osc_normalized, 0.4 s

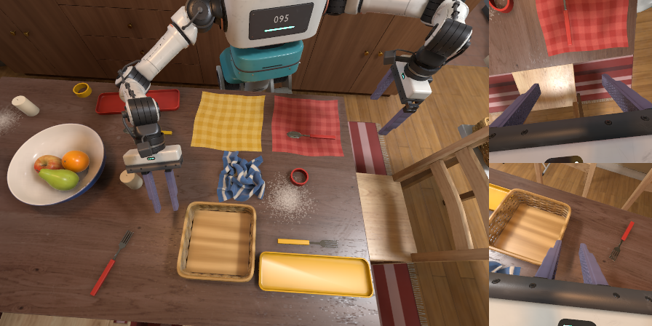R 604 -446 138, 66 -7 -75, -11 -99 0, 37. L 472 249 178, 0 0 -100, -96 29 0, 128. Base. Camera 806 -286 754, -41 12 -90, 24 97 2

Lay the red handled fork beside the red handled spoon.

[0.151, -0.476, -0.023, -0.004, -0.003, -0.309, 0.42, 0.000, 0.000, 0.000, 0.000, 0.000, 0.000, -1.00, 0.000, 0.000, 0.000]
